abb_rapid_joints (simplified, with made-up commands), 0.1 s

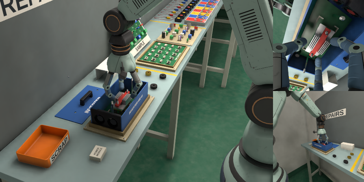R joints 5 9 111 1 49 -5, 408 -32 80, -1 0 -100, 100 -1 -1, 60, tips 0 -38 147, 33 19 146, -33 19 147. Torso joints 148. Base. Camera 48 700 613, 33 -77 -54, -92 -39 0
MoveAbsJ [4.6,8.8,111.3,1.4,49.1,-5.1], v10, fine, tool0;
g_MoveTo 60.4;
Set_thumb [0.0,-38.1,146.7];
Set_index [33.2,19.4,146.5];
Set_middle [-33.0,19.1,147.1];
Set_torso [147.7];
Set_base [0.0,0.0,0.0];

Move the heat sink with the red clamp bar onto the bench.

MoveAbsJ [4.6,9.8,112.1,1.4,47.2,-5.1], v100, fine, tool0;
g_MoveTo 60.6;
Set_thumb [0.0,-38.2,146.7];
Set_index [33.4,19.3,146.9];
Set_middle [-33.2,19.1,147.1];
Set_base [-0.1,0.1,0.0];
